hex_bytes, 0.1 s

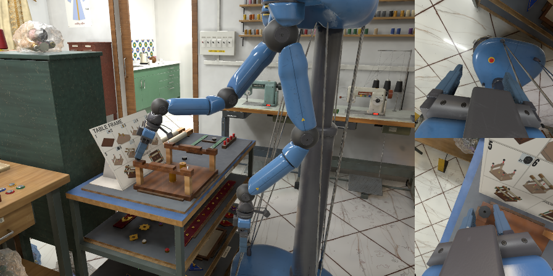R -294 480 1285, -44 90 -7, -16 0 99, 43. L 150 814 1131, 0 100 0, 15 0 99, 94. Base. Camera 1436, 0 30 95, 100 0 0

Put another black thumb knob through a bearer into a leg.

7F78777958127EC8288BC800800800800800800000800800800
